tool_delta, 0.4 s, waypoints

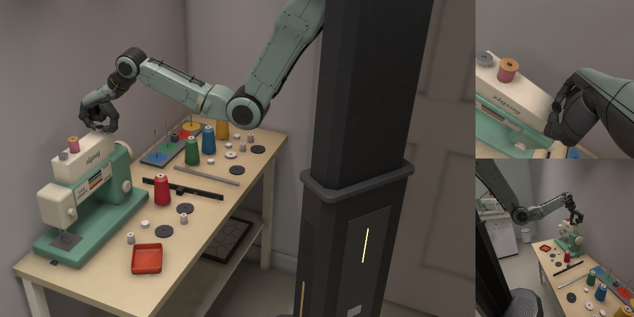R -406 810 1431, 0 100 0, -92 0 39, 9, tips 23 36 128, 24 75 129, 8 52 85, -13 48 76. Base. Camera 1102, 0 54 84, 100 0 0

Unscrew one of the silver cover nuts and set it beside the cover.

R500501498500500465491t500511496i502489496m500500493r500501495 B500500500
